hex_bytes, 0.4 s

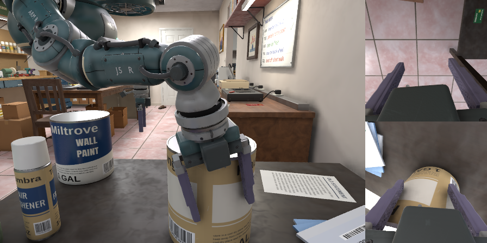R 62 212 319, 23 96 19, -96 26 -14, 80. L -187 259 999, 0 100 0, 2 0 -100, 80. Camera 1006, 0 23 97, 100 1 0

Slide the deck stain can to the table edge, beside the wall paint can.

65E7018827267C5619000800800800800800800000
